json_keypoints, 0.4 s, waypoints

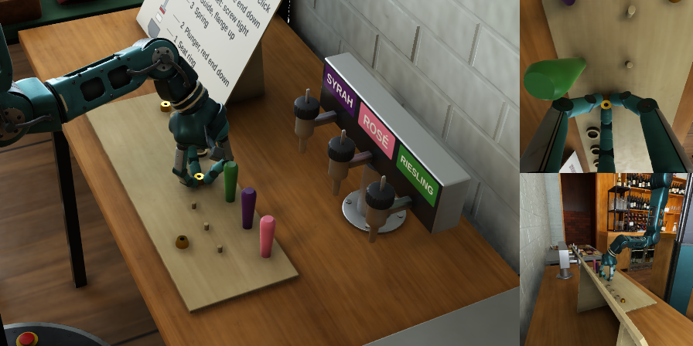R 311 242 23, 0 0 -100, -99 -16 0, 14, tips 0 -15 152, 13 7 152, -14 8 152. Base. Camera 709 -799 1010, -20 72 -66, 95 30 4
{"arm": {"points": [311.1, 242.2, 142.9, 328.0, 244.9, 22.9, 294.6, 239.4, 22.8], "thumb": [0.0, -15.3, 151.6], "index": [12.8, 7.4, 152.0], "middle": [-13.6, 7.9, 151.9]}, "base": [0.0, 0.0, 0.000]}

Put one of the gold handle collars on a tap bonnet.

{"arm": {"points": [311.3, 243.2, 160.9, 321.4, 244.6, 40.9, 301.6, 241.8, 40.9], "thumb": [0.0, -6.2, 147.6], "index": [-0.5, -0.8, 145.1], "middle": [-1.5, 0.8, 145.8]}}
